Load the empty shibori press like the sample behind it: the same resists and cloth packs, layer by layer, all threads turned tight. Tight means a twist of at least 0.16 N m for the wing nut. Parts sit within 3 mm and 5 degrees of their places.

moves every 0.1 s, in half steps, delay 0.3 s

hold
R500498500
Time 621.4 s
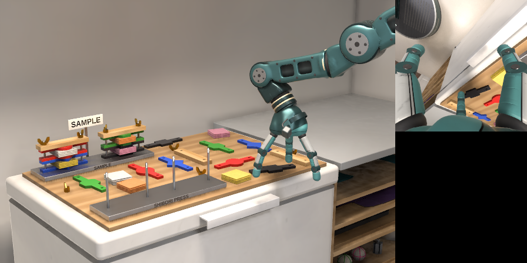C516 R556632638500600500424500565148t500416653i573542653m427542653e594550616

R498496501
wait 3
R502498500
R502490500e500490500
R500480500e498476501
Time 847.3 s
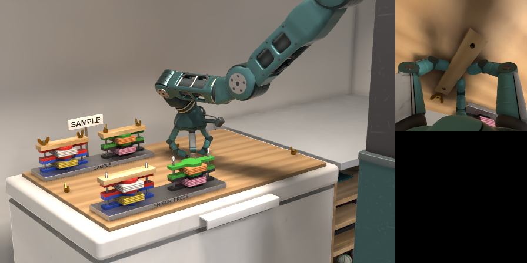C516 R494647702500600500421500439033t500466640i518510634m482510634e532579651

R500496500500498500500t500514493
R501486496500496500500i497498498
R501470488500492500500
R501442471500480500500
R503414453500468500500
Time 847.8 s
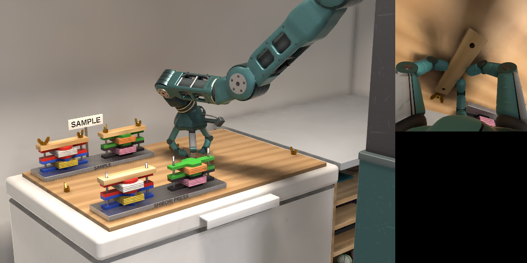C516 R495646702500600500421500438033t500466638i517510633m483510633e532579651

R504398431500454500500
R506394415498442500500
R506418405499434498500
R505450402500432498500
R502478404498430500500
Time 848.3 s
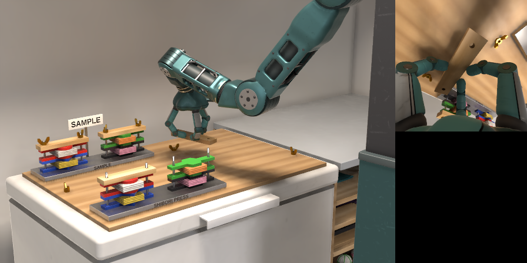C516 R495627691499600500441500419033t500466638i517510633m483510633e537587643

R500494405498430500500
R500500405498432500500
R500500403500432500500
R504500404500434500500
R506500405498436500500
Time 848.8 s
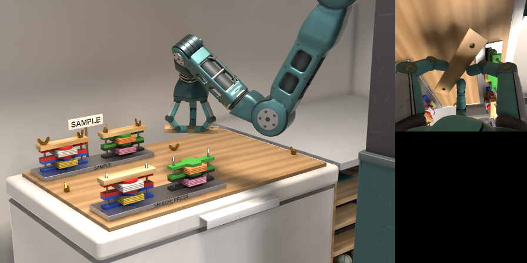C516 R496618666500600500499500400033t500466638i517510633m483510633e546595628

R508500416498444500500t500513494
R510500432498454500500
R508502457498470501500
R503504478498486501500
R502510492500496500500
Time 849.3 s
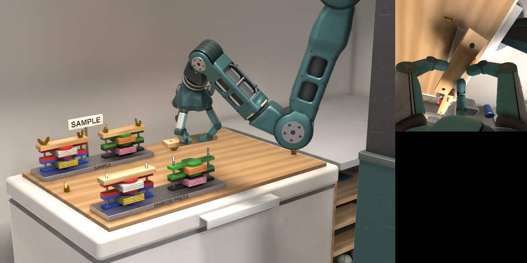C516 R497617642500600501553500415033t500466638i517510633m483510633e557600618

R500514498
R500512500498500500500
hold
hold
hold
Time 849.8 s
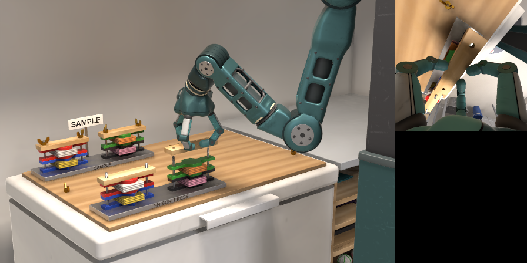C516 R498620637500600500561500421033t500466638i517510633m483510633e561601616

R500500502
R500502502497500495500
R500506502496500493500
R500508500
R500510500498500500500
R500512500
